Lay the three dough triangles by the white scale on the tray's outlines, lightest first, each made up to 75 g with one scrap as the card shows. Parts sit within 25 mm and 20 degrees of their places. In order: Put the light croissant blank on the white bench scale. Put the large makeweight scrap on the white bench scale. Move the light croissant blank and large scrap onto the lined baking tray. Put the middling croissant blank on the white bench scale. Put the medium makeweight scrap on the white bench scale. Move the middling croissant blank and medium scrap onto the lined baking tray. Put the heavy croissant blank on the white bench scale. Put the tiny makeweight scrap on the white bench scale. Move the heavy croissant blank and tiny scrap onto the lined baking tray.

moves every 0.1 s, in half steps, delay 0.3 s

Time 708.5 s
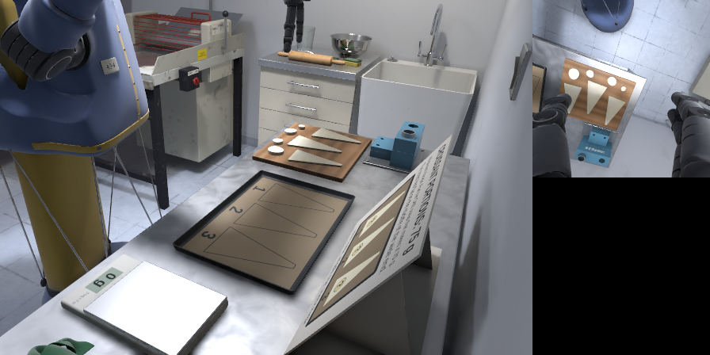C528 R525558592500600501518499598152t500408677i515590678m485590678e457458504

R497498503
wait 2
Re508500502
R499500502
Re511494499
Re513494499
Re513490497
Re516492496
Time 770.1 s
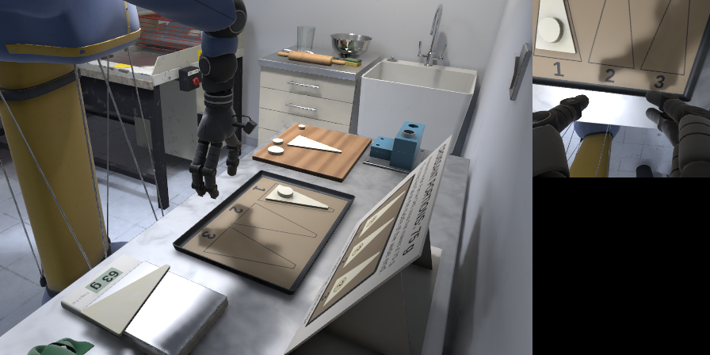C528 R482615459500600499460499408088t500438677i515547678m485551678e417483389

R540494616501496498500t500511500i500495500m500494500e592504566
R537494611501496498500t500512500m500494500
R537492611t500513500e587488579
R537496617500498500500t500502499i500498499m500496499e592490591
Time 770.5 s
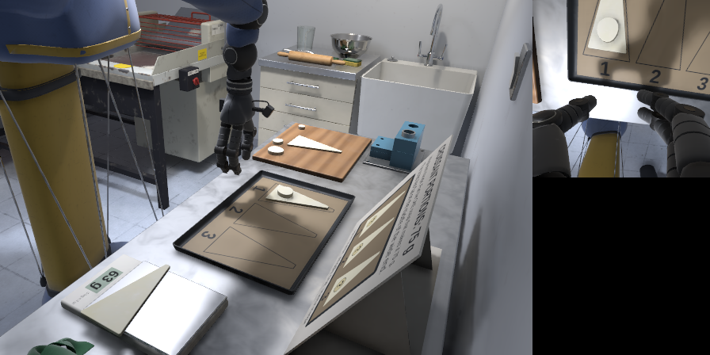C528 R490614481499600500463499407065t500449677i515534678m485538679e441483403

R542494623500496500500t500502500i500500499m500499500e588498596
R541492625t500503499i500499499m500499499e580504596
R540496622501496498500t500507499i500498500m500497500e572512596
R540494622501496498500t500507499i500497500m500497499e566508594
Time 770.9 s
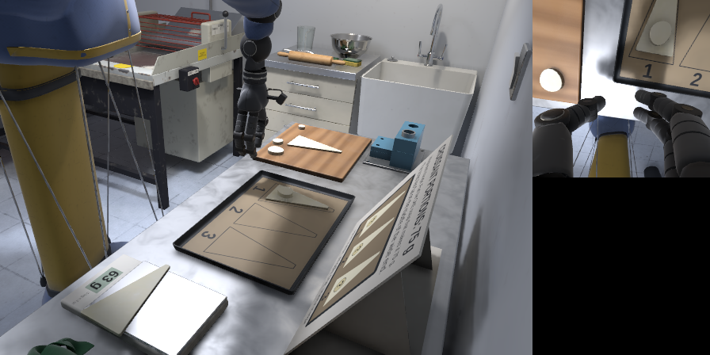C528 R500614508500600499465499406045t500464677i515531678m485531678e461482421

R542494623502496499500t500501500i500501500m500501500
R541498620500496500500i500502501
R536516607
R528536588501498498500
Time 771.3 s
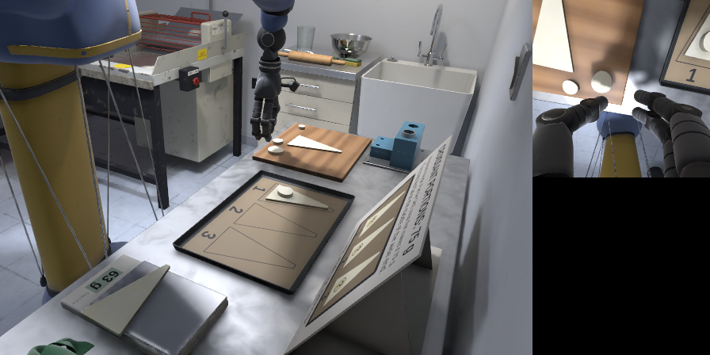C528 R509613534500600500467499405037t500469676i515529678m485528678e478482443

R516548556
R506544524
R499528504
R498510499
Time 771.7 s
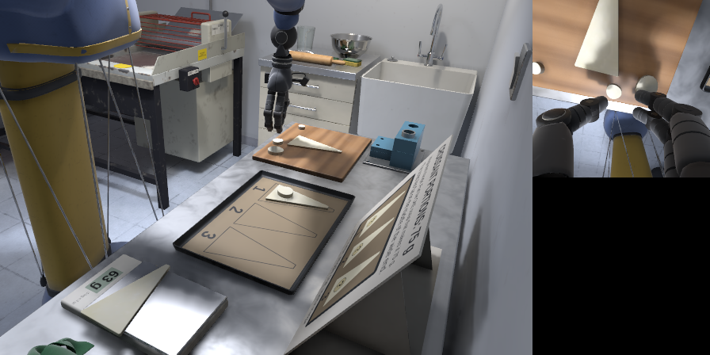C528 R517617556499600499469499405040t500468676i515531678m485530678e489487463

hold
hold
hold
hold
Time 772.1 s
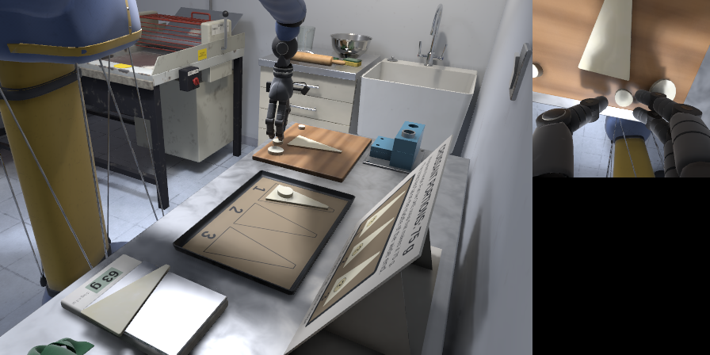C528 R519623558500600500469500405040t500468676i515531678m485530678e490492467

R499500502
hold
hold
hold
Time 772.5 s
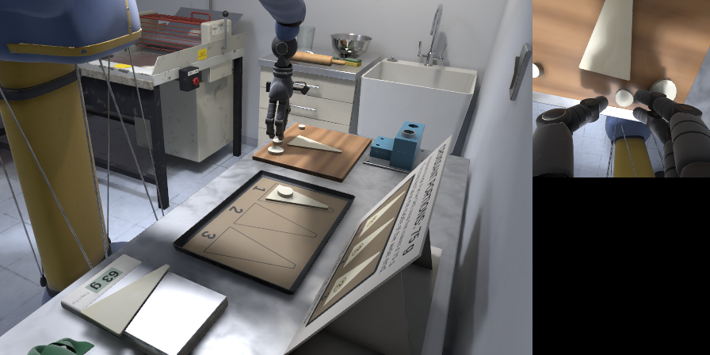C528 R519623559500600500470500405040t500468676i515531678m485530678e490492467

R498510501
R496524499
R496530499
R498524499t500503500i500495499m500497500
R498514501t500504500i500494499m500496500
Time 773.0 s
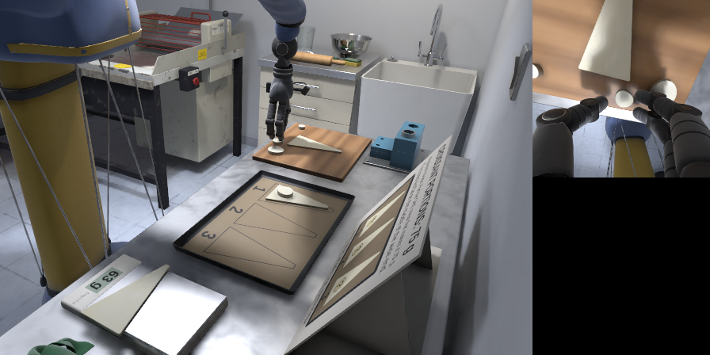C528 R519624558500600500469500405040t500468676i515531678m485530678e490493467

Rt500504500i500495500m500496500e500502500
Rt500504500i500496500m500496500
Rt500504500i500496500m500496500
Rt500504500i500496500m500496500
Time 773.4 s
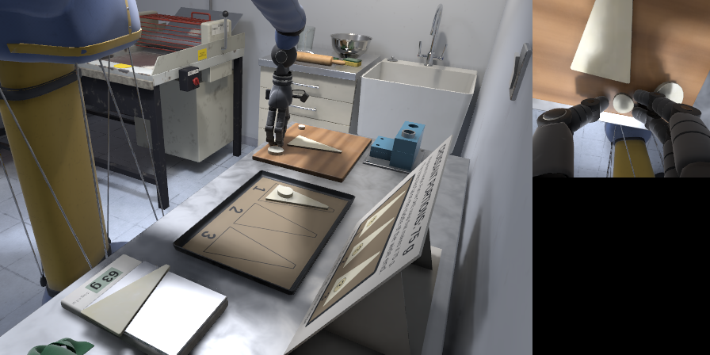C528 R518629558500600500469500405037t500469676i515529678m485529678e490496467

Rt500504500i500496500m500496500
Rt500504500i500496500m500496500
Rt500499500i500496500m500500501
Rt500501500i500501500
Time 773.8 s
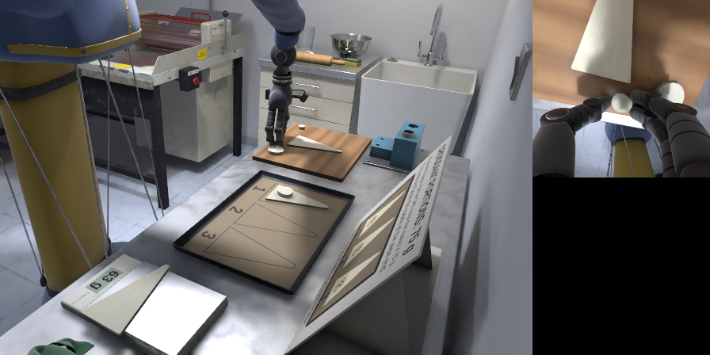C528 R518629558500600500469500405030t500472676i515523678m485525678e490496467

Rt500504499i500499500m500499500
Rt500506498i500498499m500498499
R498500499
R498488499t500505499m500497499
R498468499
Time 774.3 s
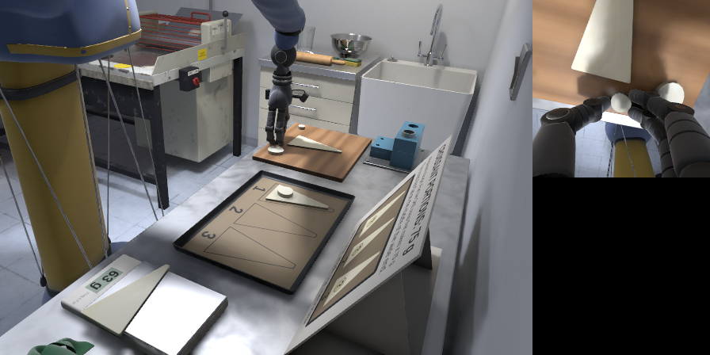C528 R518629558500600500470500405027t500472677i515521678m485522678e490496467

R494438490
R486420474
R475428438
R463452405499502502500e456460408
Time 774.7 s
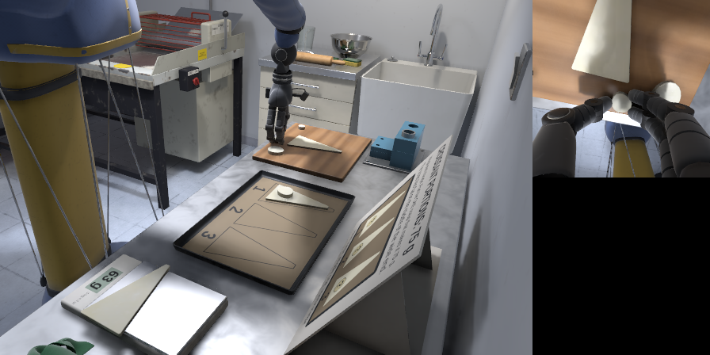C528 R518628558500600500469500405024t500474676i515520678m485522678e490494466

R457478383499504502500
R455492381499504502500
R453498380499504502500
R453498380499504502500e423494393
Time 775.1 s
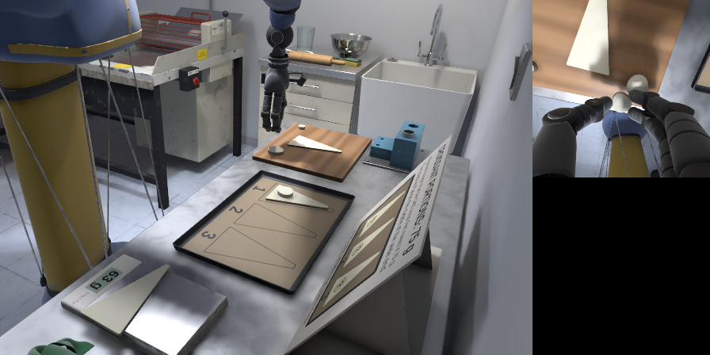C528 R514613546500600500469500405024t500475676i515520677m485522678e484484453

R453498380500504500500i500497499m500496499e418490397
R455496382498504499500
R453500380498504501500
R453500380
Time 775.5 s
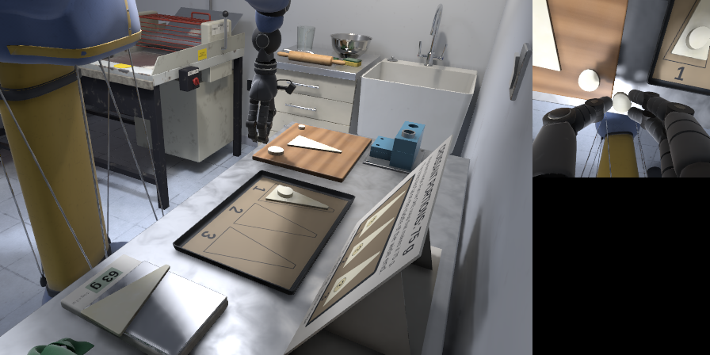C528 R504613520500600500466500406023t500475676i515520677m485522678e469482430

R455496381500504500500
R453496380e389496419
R453496380498504501500e388496425
R455496382498504501500e387500433
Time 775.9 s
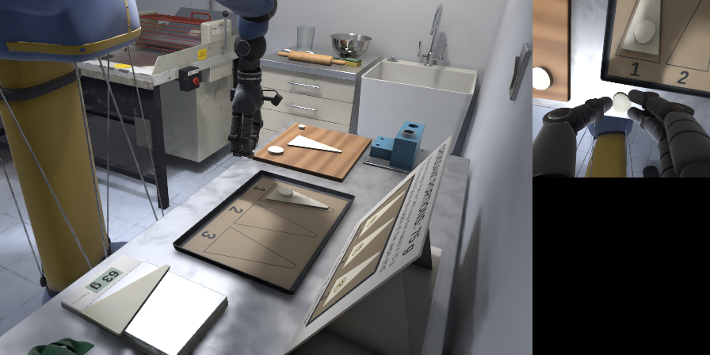C528 R494613495500600500464500407023t500475676i515520677m485521677e449481410

R455496382e381500435
R455498381500504500500e379504443
R453498380e380506452
R453496380498504501500e381504456
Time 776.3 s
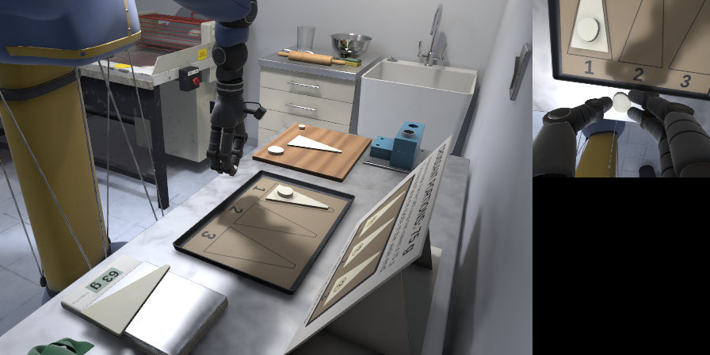C528 R486613472500600500462500408023t500475676i515519677m485521677e425480393

R455498381498504501500e384510463
R455496381498504499500e387512472
R455498382498504499500e390516477
R455496381498504499500e395516483
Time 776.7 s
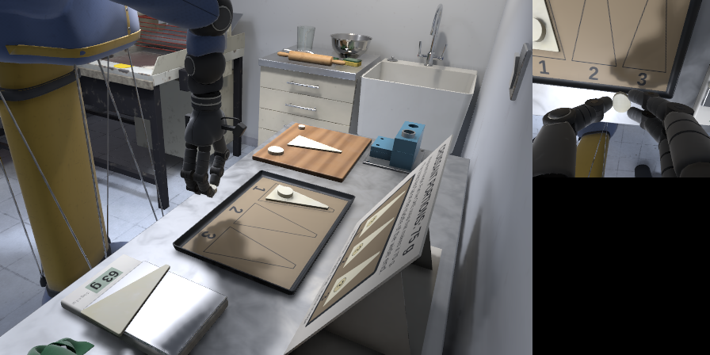C528 R475613444500600501459501409023t500475676i515519677m485521677e400480383

R455496381498504499500e404512489
R455498382498504501500e413514492
R455496382498504501500e417514493
R455496381498504499500
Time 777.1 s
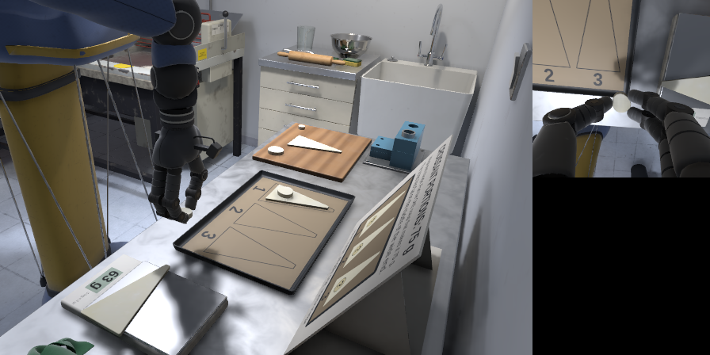C528 R465613418500600501457501410023t500475676i515519677m485521677e376483377

R455502381498504499500
R456512387498504501500
R467534413
R476556442
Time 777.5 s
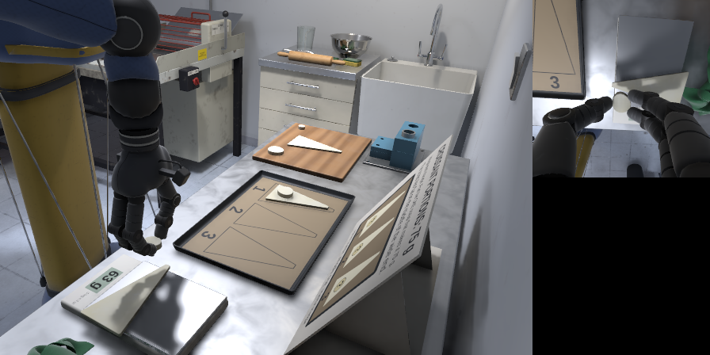C528 R455613392500600501454501411022t500475676i515519677m485521677e357486376

R488556474498500499500
R498540493i500498500m500498500
R501518504t500501500i500499500m500499500
Rt500499500i500501500m500501500
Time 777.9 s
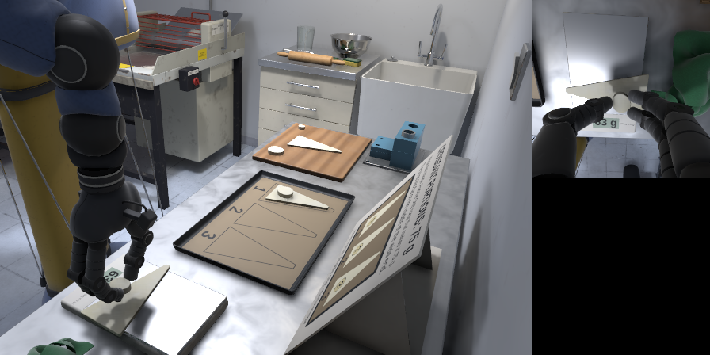C528 R448620373499600501453500412022t500475676i515519677m485521677e351488377

Rt500497500i500502500m500502500
Rt500496500i500504500m500503500
Rt500495500i500505500m500505500
Rt500490500i500510500m500511500
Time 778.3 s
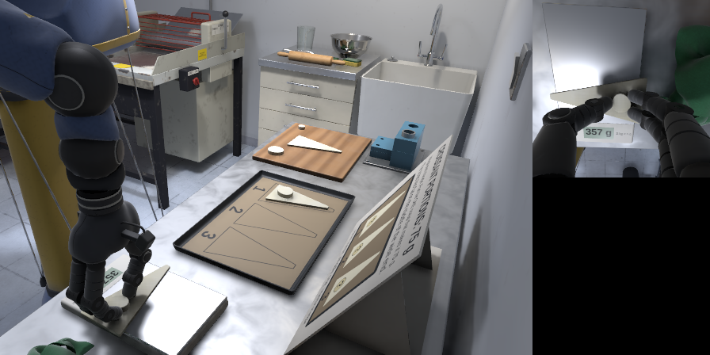C528 R447626372500600500453500412023t500475676i515520678m485521678e352489376

Rt500489501i500512501m500513501
Rt500491501i500511501m500512501
Rt500494501i500509501
Rt500500501i500504500m500503500
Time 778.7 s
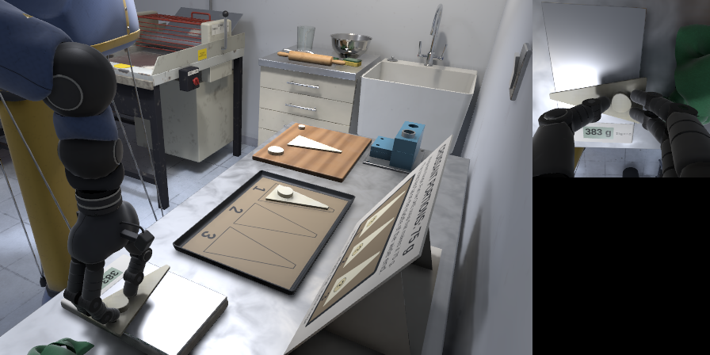C528 R447626372500600500453500412034t500469676i515525677m485526677e352489376

Rt500503500i500498500m500498500
Rt500504499i500495500m500496500
R498492501t500503499i500497500m500497500
R499484504t500498500i500503500m500503500
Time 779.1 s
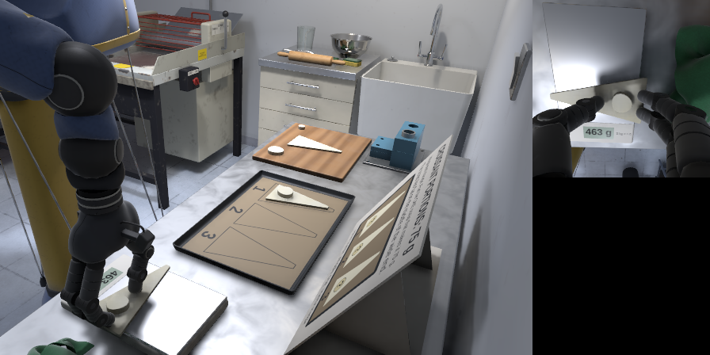C528 R447626372500600500453500412052t500461677i515535678m485536678e352489376

R500476506t500487500i500515500m500514500
R502472509t500478500i500523500m500522500
R503476513t500474500i500527500m500527500
R508482519t500473500i500528500m500527500
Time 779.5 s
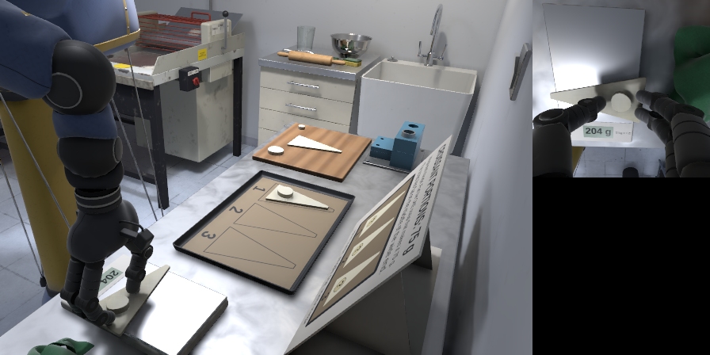C528 R447625372500600500453500412047t500464676i515533678m485534678e352489377

R510490523t500477501i500527500m500524500
R512494526t500474500i500521501m500526500
R512498526t500476497i500524496m500521497
R510498525t500484496m500517496
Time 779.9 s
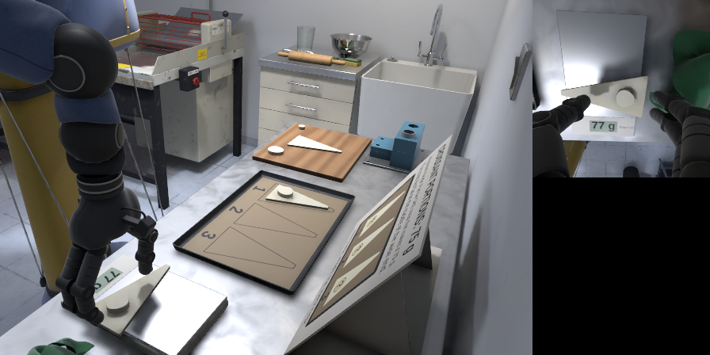C528 R448621373500600500453500412097t500439677i515559678m485559678e351489377

R508498525i500510496
R508496523t500496498m500505498
R506496516t500498499
hold
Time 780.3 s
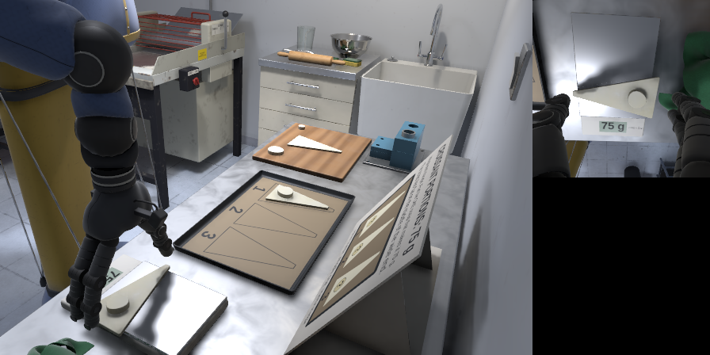C528 R451620378500600500453500412152t500407676i515590677m485590677e354488376

hold
hold
R498508501
R496520501
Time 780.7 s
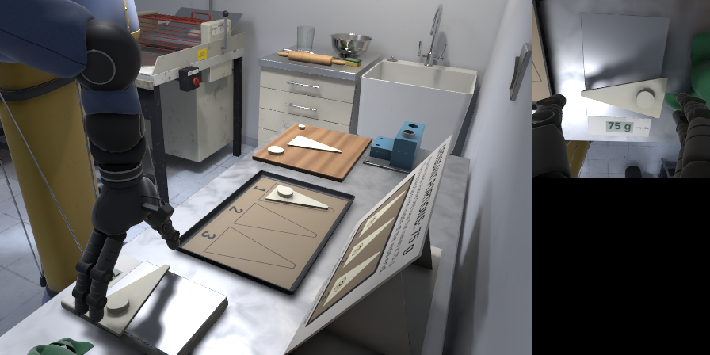C528 R453620381500600500453500412152t500401673i515597674m485597675e356488376

R496528501
R498530501
R498526501
R499520502t500508504i500497502m500495503
R498510501i500496502m500494503
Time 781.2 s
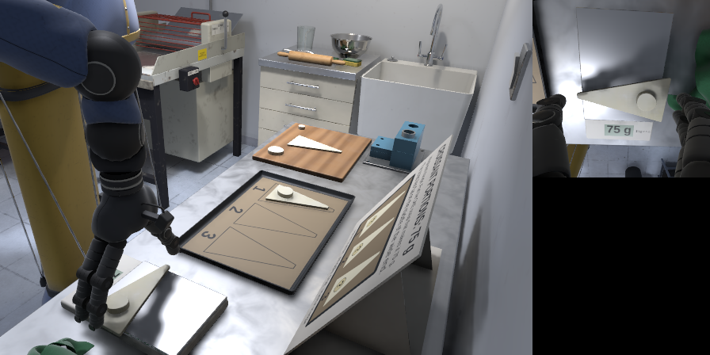C528 R452624381500600500453500412152t500401673i515597674m485597675e357489376

R497502503i500496503m500494503
Rt500499499i500496502m500494501
Rt500497498i500496502m500499500
Ri500494501m500501500
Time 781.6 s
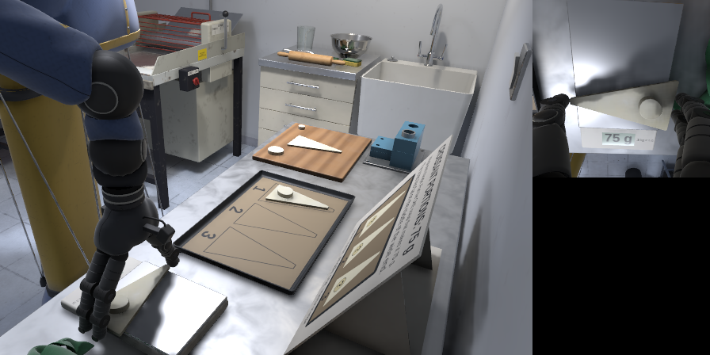C528 R452630381499600500453500412152t500407676i515595676m485593677e359489376

R499496502
Rt500504503i500500501m500495502
Rt500509504i500500501m500491502
Rt500510504i500497502m500491502
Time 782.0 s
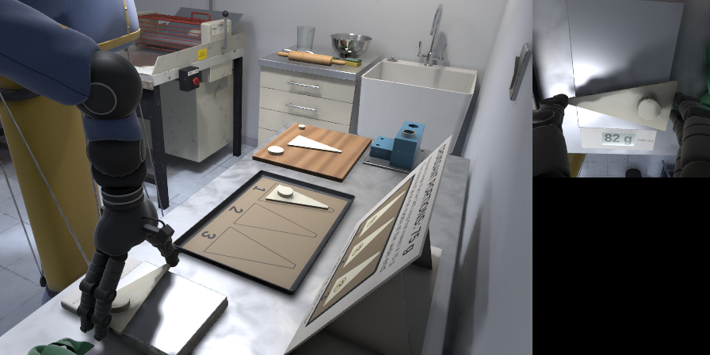C528 R452630381500600500453500412152t500405674i515590678m485592677e359489376

R499494502t500507503i500495502m500494502
R499484502i500494502m500493502
R499470504500502500500
R504446509500506500500t500506502m500494502
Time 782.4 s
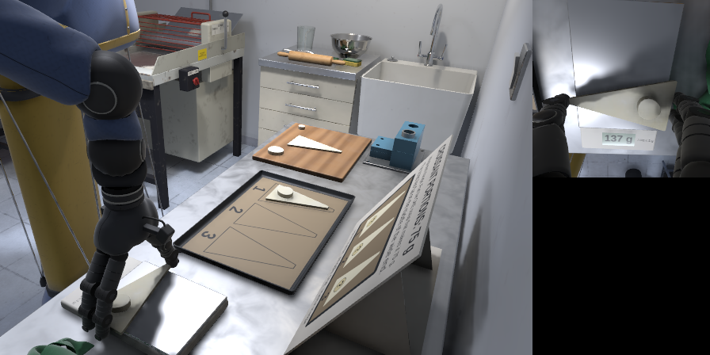C528 R452629381500600500453500412152t500407676i515590678m485589678e359489376

R514428518500512500500
R538430543500528500500
R563446568499544502500
R581470586499554502500t500505502m500494502
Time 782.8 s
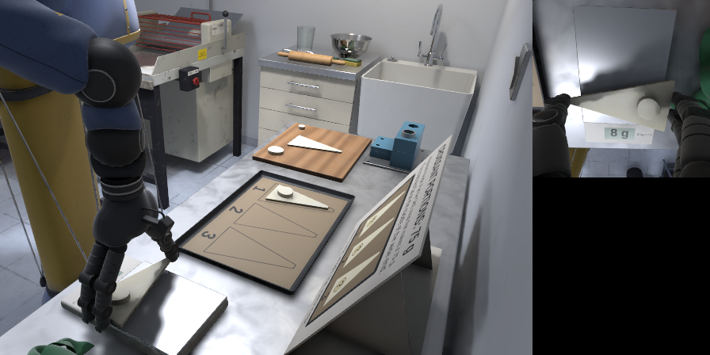C528 R453624382500600500451500413152t500408677i515588679m485587678e357489376

R589488594499560502500e611484509
R589496594500562500500e614486514
R587496593500562500500e613490518
R583498594500562500500e614496524
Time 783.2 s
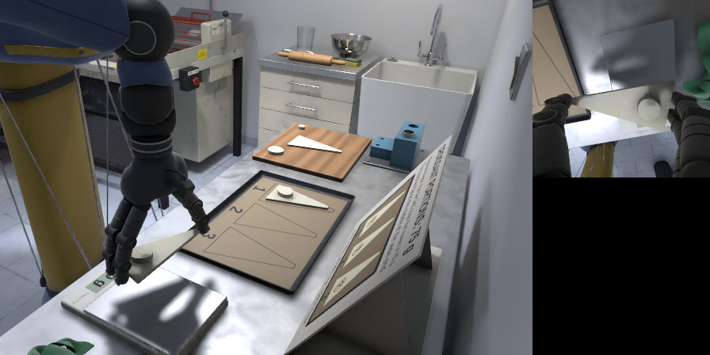C528 R462613391500600500432500426152t500410677i515587679m485586678e367487377

R585494595501560498500
R586494595501562498500
R587496593500562500500
R587498593500562500500t500503501i500498501e610508544
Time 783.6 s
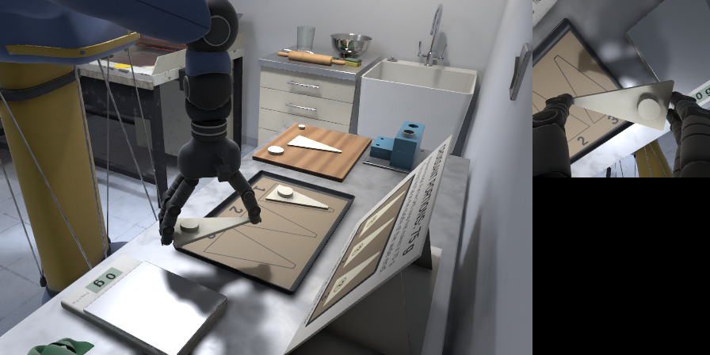C528 R484613412499600500405499469152t500411678i515586679m485585679e391484380

R587502593501560498500e604512546
R575526584501554498500e597526546
R562554570501544498500m500496501e585540545
R536572543501526498500
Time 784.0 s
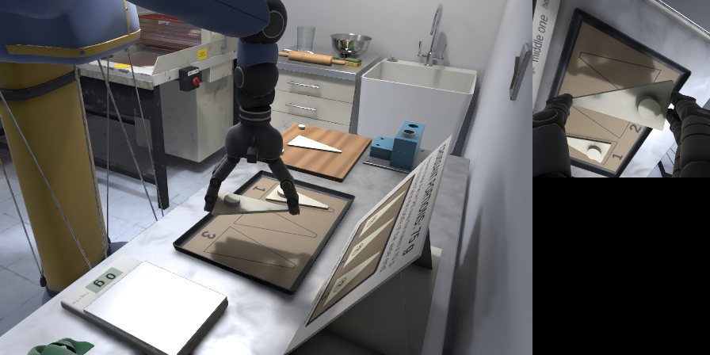C528 R503613431499600500401499513151t500411678i515586680m485584679e415485388

R512572516501510498500
R501554502
R496536501501500498500
R498516501
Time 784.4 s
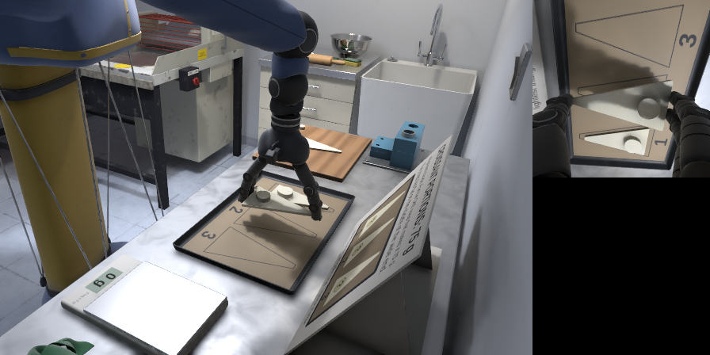C528 R516622445499600500410499543150t500411678i515585680m485584679e432492397

hold
Rm500496501
hold
Rt500502500m500497500
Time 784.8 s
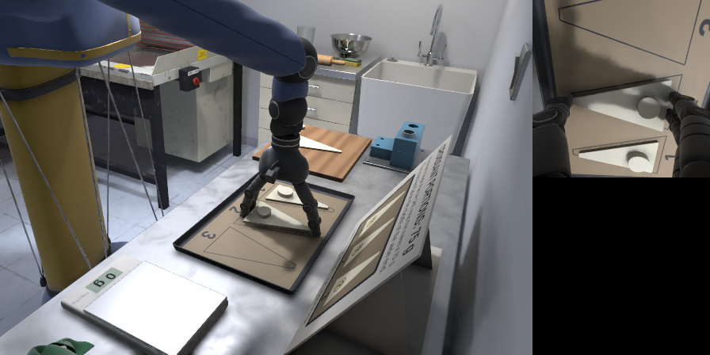C528 R516633446500600500411500545150t500412678i515585680m485583679e434496398

Rt500501500i500499500m500499500
Rt500499500i500501500m500501500
R497498503t500498500i500502499m500503501
Rt500496499i500504499m500504501
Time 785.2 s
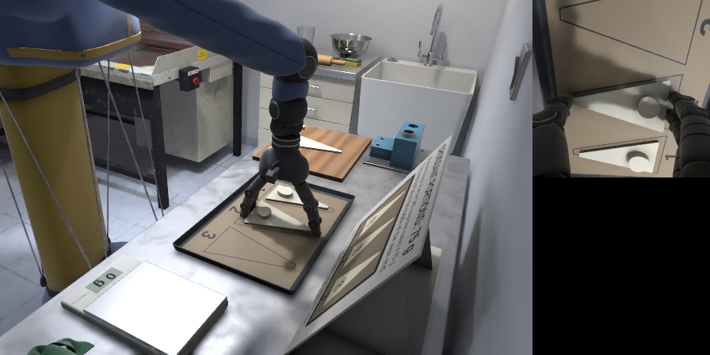C528 R517633446500600500411500545150t500412678i515585680m485583679e434497398

Rt500495498i500505498m500504500
Rt500492496i500510495m500510495
Rt500493496i500511494m500511494
Rt500496498i500506497
